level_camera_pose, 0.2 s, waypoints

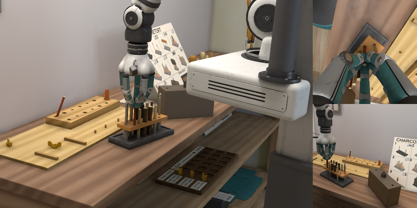R -37 447 1480, 0 100 -2, -54 2 84, 2, tips 0 -9 146, 8 -3 147, 5 7 147, -6 8 148, -10 -3 147. Base. Camera 580, 2 29 96, 100 -6 0
R491612620500600498446502584002t500500500i500500500m500500500r500500500l500500500 B500500500

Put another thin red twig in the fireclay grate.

R490617620500600500446500584000t500509495i486505491m491488491r507485491l513506492 B499499500
